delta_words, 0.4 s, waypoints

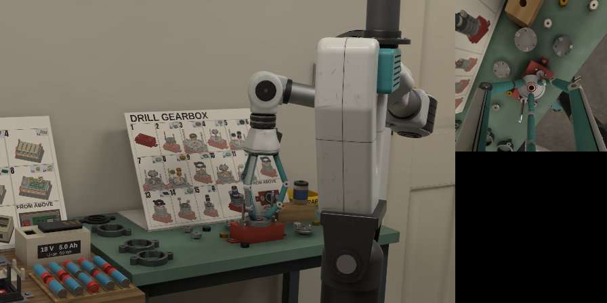R 87 441 1659, -1 100 0, 52 1 -86, 31, tips 0 -21 199, 20 11 199, -19 11 199. Base. Camera 500, 1 18 98, 100 -4 0

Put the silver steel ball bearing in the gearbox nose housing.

R up 2 away 1 open 33t500482501i514508501m489507500
